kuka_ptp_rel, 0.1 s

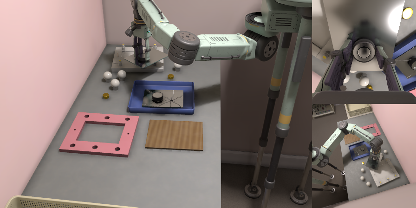R joints -43 101 79 102 -103 -99 67, 707 -80 106, 0 0 -100, -79 62 0, 45. Torso joints 580. Base. Camera 433 1373 860, 12 -81 -57, -99 -14 -2

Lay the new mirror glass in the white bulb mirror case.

PTP_REL {A1 3.90, A2 -0.26, A3 0.70, A4 -3.49, A5 0.96, A6 -0.25, A7 6.28}
GRIP(37.3)
